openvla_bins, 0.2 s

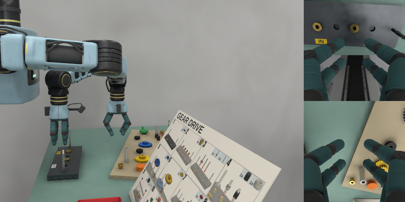R -147 127 1072, -4 98 18, 96 -1 28, 28, tips 19 -22 131, 19 22 131, -19 22 131, -19 -23 131. L -339 141 946, -4 98 18, 25 18 -95, 29, tips 19 22 131, 19 -23 131, -19 -22 131, -19 22 131. Base. Camera 424, 3 -98 -17

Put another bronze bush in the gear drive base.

128 128 128 128 128 128 65 128 128 128 128 128 128 128 128 128 128 128 128 128 127 128 128 128 128 65 128 128 128 128 128 128 128 128 128 128 128 128 128 130 123
